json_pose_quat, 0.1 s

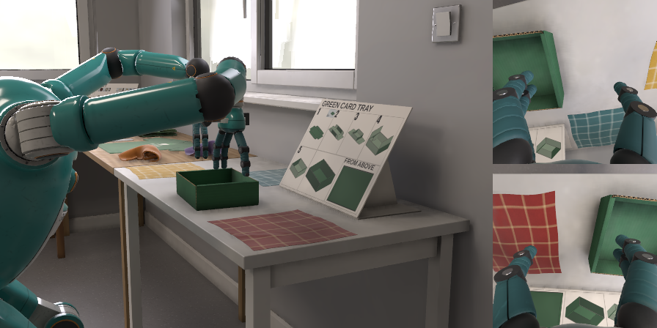R 543 -85 119, -1 -3 -100, -13 99 -3, 120, tips 0 -69 146, 12 68 147, -12 68 147. L 547 224 120, 0 3 -100, 17 99 3, 121, tips 0 70 145, 12 -69 147, -12 -68 147. Base. Camera 65 -1405 365, 36 92 -17, 93 -36 -1
{"right": {"position": [0.543, -0.085, 0.119], "rotation": [0.006, 0.067, -0.998, 0.014], "gripper": 0.120, "thumb": [0.000, -0.069, 0.146], "index": [0.012, 0.068, 0.147], "middle": [-0.012, 0.068, 0.147]}, "left": {"position": [0.547, 0.224, 0.120], "rotation": [0.000, 0.085, 0.996, 0.013], "gripper": 0.121, "thumb": [0.000, 0.070, 0.145], "index": [0.012, -0.069, 0.147], "middle": [-0.012, -0.068, 0.147]}, "base": [0.000, 0.000, 0.000]}

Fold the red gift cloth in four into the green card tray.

{"right": {"position": [0.539, -0.091, 0.127], "rotation": [0.005, 0.132, -0.991, 0.014]}, "left": {"position": [0.542, 0.213, 0.130], "rotation": [0.003, 0.150, 0.989, 0.017], "thumb": [0.000, 0.069, 0.146], "index": [0.012, -0.068, 0.147], "middle": [-0.012, -0.069, 0.146]}}
